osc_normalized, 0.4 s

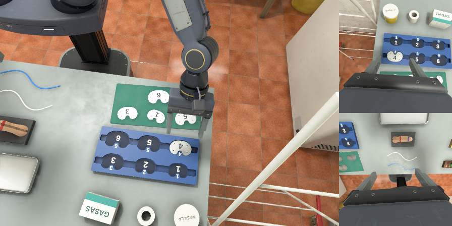R 441 56 1090, 0 0 -100, 0 -100 0, 110. L 535 548 925, 53 -4 -84, -7 -100 0, 79. Camera 708 485 1499, -36 3 -93, -5 100 5

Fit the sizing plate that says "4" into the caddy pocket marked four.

[0.000, 0.000, 0.000, 0.000, 0.000, 0.000, -1.00, -0.046, 0.004, 0.085, 0.000, 0.000, 0.000, -0.44]
